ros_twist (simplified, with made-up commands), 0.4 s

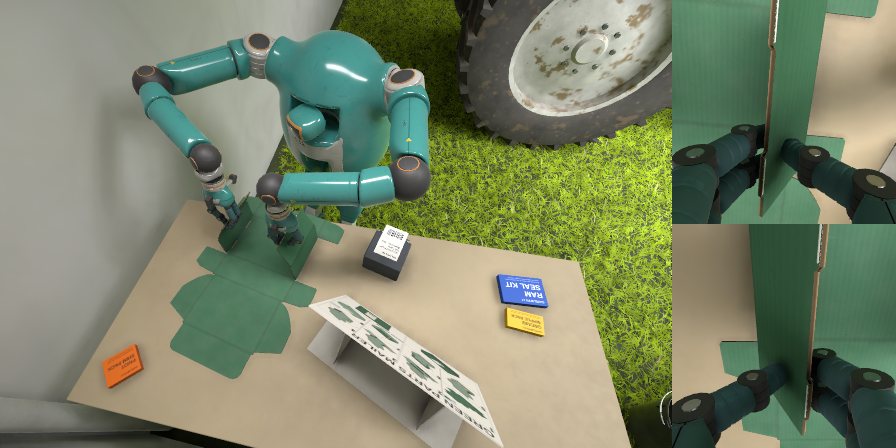R 468 -130 141, 15 2 -99, -12 99 0, 0, tips 0 -6 142, 12 8 145, -12 8 146. L 449 76 145, 0 2 -100, -12 99 1, 0, tips 0 5 142, 12 -8 145, -12 -9 146. Base. Camera 787 402 898, -50 -25 -83, -44 90 0

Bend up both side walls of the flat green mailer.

right_twist: {linear: {x: 0.053, y: -0.094, z: 0.003}, angular: {x: 0.16, y: 0.01, z: 0.00}}
right_gripper: {position: 0.000}
right_thumb: {thumb_x: 0.000, thumb_y: -0.002, thumb_z: 0.002}
right_index: {index_x: 0.000, index_y: -0.003, index_z: -0.001}
right_middle: {middle_x: 0.000, middle_y: 0.000, middle_z: 0.000}
left_twist: {linear: {x: 0.037, y: 0.070, z: 0.001}, angular: {x: -0.18, y: -0.02, z: 0.00}}
left_gripper: {position: 0.000}
left_thumb: {thumb_x: 0.000, thumb_y: 0.000, thumb_z: 0.000}
left_index: {index_x: 0.000, index_y: 0.000, index_z: 0.000}
left_middle: {middle_x: 0.000, middle_y: 0.000, middle_z: 0.000}
cmd_vel: {linear: {x: 0.000, y: 0.000}, angular: {z: 0.000}}
